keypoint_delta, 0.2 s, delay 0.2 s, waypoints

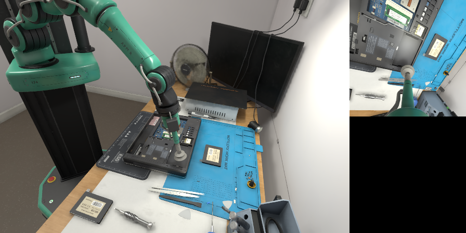R 34 474 439, 24 96 -14, 96 -21 19, 40. Camera 548, 2 57 82, 100 -3 0

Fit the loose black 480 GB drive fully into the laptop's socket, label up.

R459499474485502509488507497
